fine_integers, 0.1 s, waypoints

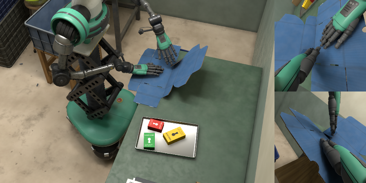R 371 -10 802, 31 17 -93, 80 49 36, 30, tips 55 104 74, 27 144 96, 4 154 101, -17 146 97, -40 123 85. L 419 141 891, 4 32 -95, -67 71 21, 30, tips 56 -104 74, 27 -143 97, 5 -154 101, -18 -145 98, -40 -123 85. Base. Camera 920 -1360 2409, -27 58 -77, 92 39 -3
37073,-989,80230,14248,25414,4586,3026,5533,10387,7396,2681,14404,9634,441,15423,10111,-1749,14604,9657,-3958,12277,8496,41888,14084,89087,-10524,27686,4317,2990,5576,-10385,7431,2654,-14305,9673,457,-15445,10122,-1767,-14467,9784,-4012,-12273,8531,0,0,0

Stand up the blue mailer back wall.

36727,-1249,78969,14442,25841,3716,1530,5597,10444,7403,2584,13671,10345,444,13752,11644,-1757,14512,9779,-3948,12228,8543,42075,14000,88957,-10576,27549,4401,2995,5555,-10323,7485,2645,-14301,9681,448,-15539,9926,-1797,-14430,9864,-4022,-12230,8469,28,59,-8
